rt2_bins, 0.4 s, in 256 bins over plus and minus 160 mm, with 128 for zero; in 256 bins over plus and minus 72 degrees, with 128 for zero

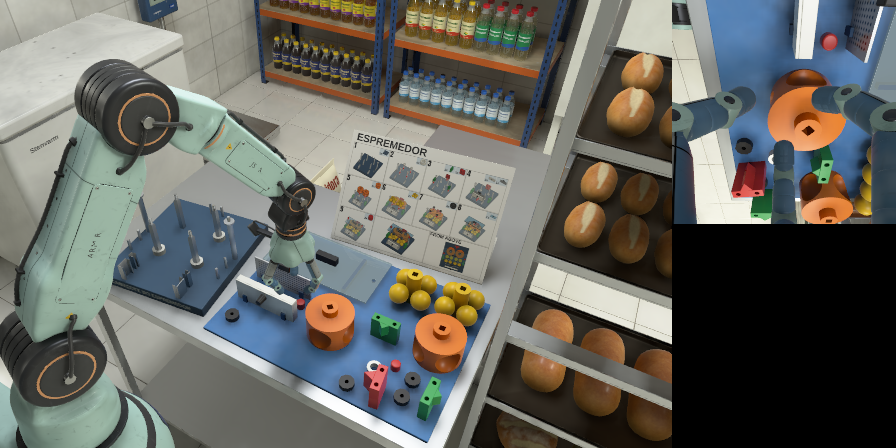R 404 -130 170, 1 2 -100, 88 -47 0, 48, tips 0 -32 146, 28 16 146, -28 16 146. Base. Camera -236 -592 1022, 65 37 -66, 50 -87 1

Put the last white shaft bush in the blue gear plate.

0 125 56 103 128 128 128 168 128 128 128 128 128 128 128 128 128 128 128 128
